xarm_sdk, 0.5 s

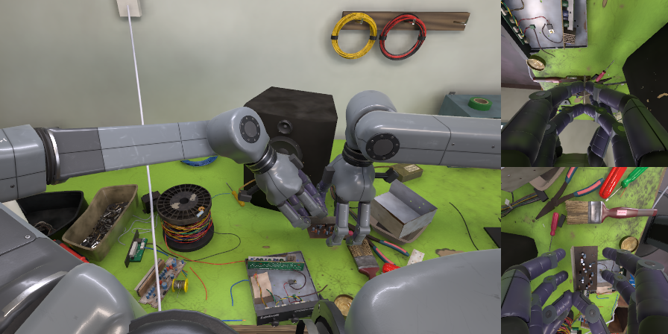R 514 8 117, -2 8 -100, -99 -12 1, 62, tips 22 -41 176, 22 40 176, -22 40 176, -22 -40 176. L 527 59 145, 6 -61 -79, 99 10 0, 0, tips 22 8 175, 22 -9 175, -22 -7 175, -22 7 175. Camera 13 193 643, 81 0 -59, 1 -100 1
right.set_servo_cartesian([513.8, 7.6, 117.3, 179.3, 4.8, -83.4])
right.set_gripper_position(346)
right.move_thumb(22.1, -40.7, 176.3)
right.move_index(22.1, 40.1, 176.3)
right.move_middle(-22.1, 40.1, 176.3)
right.move_ring(-22.1, -40.1, 176.3)
left.set_servo_cartesian([527.0, 58.9, 144.5, -180.0, 37.9, 95.9])
left.set_gripper_position(0)
left.move_thumb(22.1, 7.7, 175.2)
left.move_index(22.1, -8.5, 175.1)
left.move_middle(-22.1, -6.6, 174.9)
left.move_ring(-22.1, 6.6, 174.9)

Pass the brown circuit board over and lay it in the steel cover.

right.set_servo_cartesian([513.0, 10.5, 115.2, 179.4, 4.9, -83.4])
right.set_gripper_position(274)
right.move_thumb(22.1, -31.7, 176.3)
right.move_index(22.1, 31.1, 176.3)
right.move_middle(-22.1, 31.1, 176.3)
right.move_ring(-22.1, -31.1, 176.3)
left.set_servo_cartesian([526.4, 58.6, 144.4, -179.9, 37.9, 96.0])
left.move_thumb(22.1, -6.3, 168.2)
left.move_index(22.1, 13.5, 164.1)
left.move_middle(-22.1, 14.4, 163.9)
left.move_ring(-22.1, -14.4, 163.9)
